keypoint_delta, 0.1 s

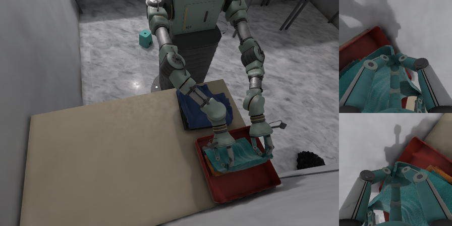R 294 733 112, 25 40 -88, -11 91 39, 0, tips 0 -10 147, 4 5 146, -5 4 147. L 472 730 162, 25 39 -89, 11 -92 -38, 1, tips 0 8 148, 2 -8 146, -7 -6 148. Base. Camera 897, 4 90 44, 100 -5 0

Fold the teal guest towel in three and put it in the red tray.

R501502499503465486495532514t500528481i469480471m533480469 L500503499504464485496535513t500471480i472522472m534522468 B500500500
